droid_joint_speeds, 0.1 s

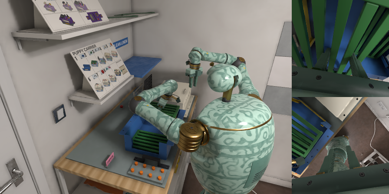R joints 134 38 -96 99 -104 126 -160, 440 -172 1197, 0 1 -100, -3 -100 -1, 29. L joints 107 18 -90 101 125 -125 -20, 499 70 1048, 28 19 -94, -57 82 0, 47. Torso joints 306. Base. Camera -386 783 1728, 74 -51 -45, -57 -82 -1

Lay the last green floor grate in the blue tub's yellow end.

[0.00, 0.00, 0.00, 0.00, 0.00, 0.00, 0.00, 0.73, -0.28, 0.01, 0.01, 0.05, -0.29, 0.05, -0.09, 0.66, 0.000, 0.000, 0.000, 0.00]
